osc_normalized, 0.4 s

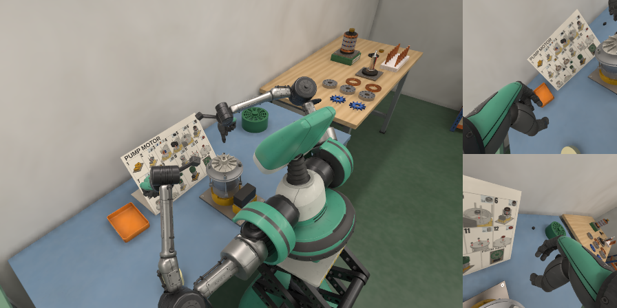R 528 -114 239, -1 0 -100, 63 -77 -1, 35, tips 15 22 124, 24 72 125, 6 72 125, -10 40 66, -22 39 60. L 382 329 331, -1 0 -100, -99 17 1, 14, tips 15 -27 124, 15 -68 126, 6 -44 74, -10 -40 66, -21 -40 59. Base. Camera -197 633 1056, 51 -55 -66, -75 -66 -3

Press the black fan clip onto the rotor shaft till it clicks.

[0.340, -0.382, -0.304, 0.001, -0.003, 0.149, 0.26, 0.000, 0.000, 0.000, 0.000, 0.000, 0.000, 0.000, 0.000, 0.000, 0.000, 0.000, 0.000, 0.000, 0.000, 0.000, 0.000, 0.000, 0.000, 0.000, 0.000, 0.000, 0.70, 0.000, 0.000, 0.000, 0.000, 0.000, 0.000, 0.000, 0.000, 0.000, 0.000, 0.000, 0.000, 0.000, 0.000, 0.000, 0.000, 0.000, 0.000]
